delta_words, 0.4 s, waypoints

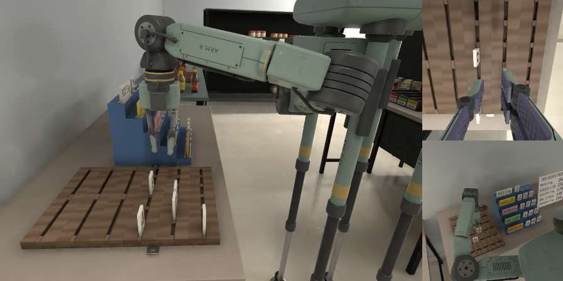R -108 255 583, 0 100 0, 100 0 6, 24. Base. Camera 400, 1 38 92, 100 -3 0

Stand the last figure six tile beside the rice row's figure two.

R right 32 down 64 near 68 tipaway 0 close 1 B500500500
